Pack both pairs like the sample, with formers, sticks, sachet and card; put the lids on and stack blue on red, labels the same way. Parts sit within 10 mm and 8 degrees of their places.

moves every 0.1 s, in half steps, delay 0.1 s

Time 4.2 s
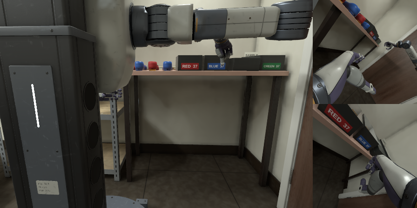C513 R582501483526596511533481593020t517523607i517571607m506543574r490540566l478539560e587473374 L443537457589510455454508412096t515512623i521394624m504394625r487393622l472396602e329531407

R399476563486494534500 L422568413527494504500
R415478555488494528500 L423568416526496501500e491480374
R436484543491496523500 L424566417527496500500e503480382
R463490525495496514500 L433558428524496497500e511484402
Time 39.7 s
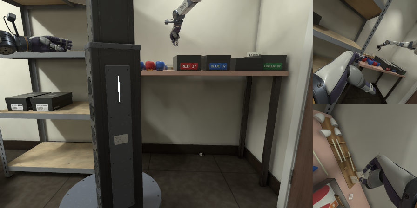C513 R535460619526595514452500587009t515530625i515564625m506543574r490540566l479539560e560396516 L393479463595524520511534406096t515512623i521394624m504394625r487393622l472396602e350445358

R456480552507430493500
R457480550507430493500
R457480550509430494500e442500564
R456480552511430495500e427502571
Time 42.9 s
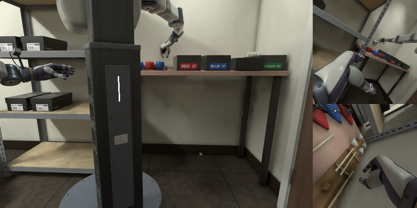C513 R516484642502590544400500505009t515530625i515564625m506543574r490540566l479539560e528430544 L393512463595524520511534406096t515512623i521394624m504394625r487393622l472396602e351477358

R500542500e500542500 L500542500e500542500
R500542500e500542500 L500542500e498542499
R500538500e503540500 L500538500e496540499
R500528500e504534498 L500528500e494532498
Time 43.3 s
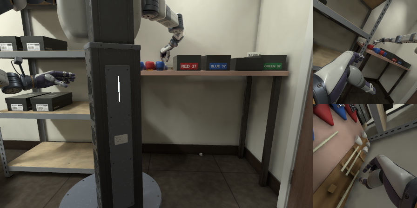C513 R516493642502590544400500505009t515530625i515564625m506543574r490540566l479539560e528439544 L393520463595524520511534406096t515512623i521394624m504394625r487393622l472396602e351485358

R500512500 L500514500e497518498
hold
hold
hold
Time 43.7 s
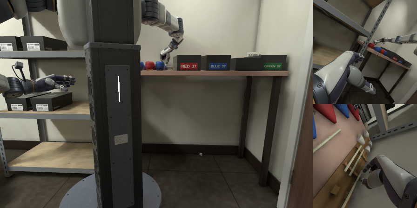C513 R516496642502590544400500505009t515530625i515564625m506543574r490540566l479539560e529444544 L393524463595524520511534406096t515512623i521394624m504394625r487393622l472396602e350490358

hold
hold
R500524500
R500546500
R499552502
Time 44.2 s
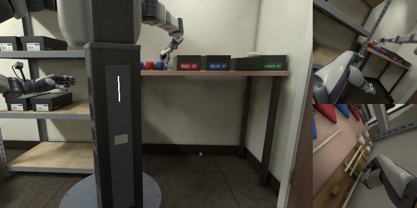C513 R516497642502590544400500505009t515530625i515564625m506543574r490540566l479539560e528444544 L393524463595524520511534406096t515512623i521394624m504394625r487393622l472396602e350490358

R499536502
R498520499
hold
hold
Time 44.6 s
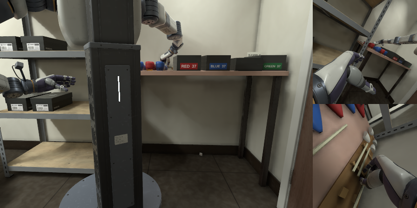C513 R516505642502590544400500505009t515530625i515564625m506543574r490540566l479539560e526448545 L393524463595524520511534406096t515512623i521394624m504394625r487393622l472396602e350490358

R499502502499500502500
hold
R500502500
hold
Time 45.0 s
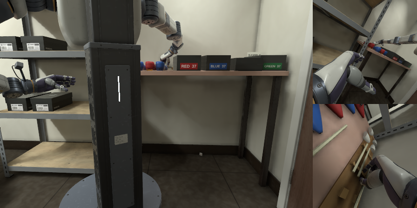C513 R515505642502590543400500505009t515529625i515564625m506543574r490540566l479539560e525449546 L393524463595524520511534406096t515512623i521394624m504394625r487393622l472396602e350490358

hold
Rt501506500i501495500
hold
Rt501506500i501495500
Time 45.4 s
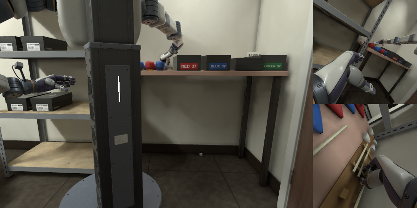C513 R516505642502590543400500505009t514530625i515563626m506543574r490540566l479539560e525449545 L393524463595524520511534406096t515512623i521394624m504394625r487393622l472396602e350490358

Rt500506500i500494500
Rt500505500i500494500
Rt500506500i501493500
Rt500502499i501495499
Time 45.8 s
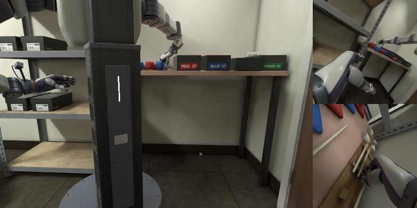C513 R515505642502590543400499505000t515537625i516558626m506543574r490540566l479539560e525449545 L393524463595524520511534406096t515512623i521394624m504394625r487393622l472396602e350490358

Rt501517493i503482492m500500498r500500499l500500499
Rt504531484i506468482m500500497r500500497l501500497
Rt506541476i509461473m500500497
R502502497i509462475m500500497r500500497
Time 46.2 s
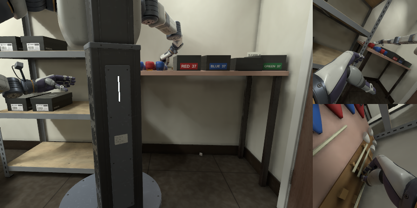C513 R515505642502590543400499505000t515538624i516555626m506544573r490540565l479539559e525449545 L393524463595524520511534406096t515512623i521394624m504394625r487393622l472396602e350490358

R500502486i509461475m500500497r500500497l501500497
R499502477501498498500m500500497
R500502473m500500497r500500497
R500502473500496500500t505539477m500500497r500500497l500500498
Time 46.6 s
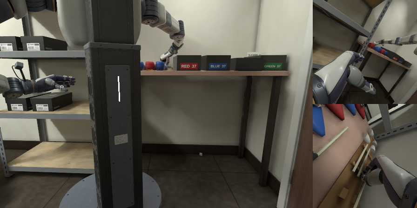C513 R515505640502590544400500505000t516540624i516555626m506544569r490540561l479539555e532447542 L393524463595524520511534406096t515512623i521394624m504394625r487393622l472396602e350490358

R500502473
R499502474m500500497r500501498l500501498
R499502474498496499500
R498502479
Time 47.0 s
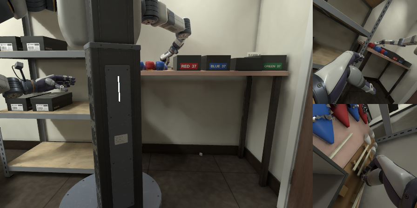C513 R515505635501590544400499503000t516540624i516556626m506544566r491540558l479540553e540446537 L393524463595524520511534406096t515512623i521394624m504394625r487393622l472396602e350490358

Rm500501498r499501499l500501499
R500502497
hold
Rt504538478r500501499l500501499
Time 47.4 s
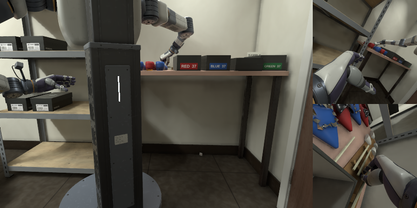C513 R515505632500590544400500502000t516540624i516556626m506545563r490541557l479541552e542445535 L393524463595524520511534406096t515512623i521394624m504394625r487393622l472396602e350490358

Rt503530485i507469483
Rt501511496i502489496
Rt500499500i500501500r500499501l500499501
Rt500497500i500503500
Rt500495500i499505500
Rt499493500i499506499m500498503r500499504l500500502
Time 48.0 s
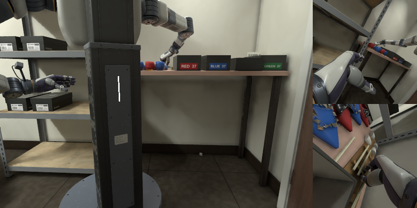C513 R515505632500590544400500502000t516537624i516558626m506545563r490541557l478541552e542445535 L393524463595524520511534406096t515512623i521394624m504394625r487393622l472396602e350490358

Rt499493500i499506499m500498505l501497503
Rt499493500i499506499m500499507r500499504l501499505
R502498501i500501500r500501504
R502482501i500499501r500501504l500500503
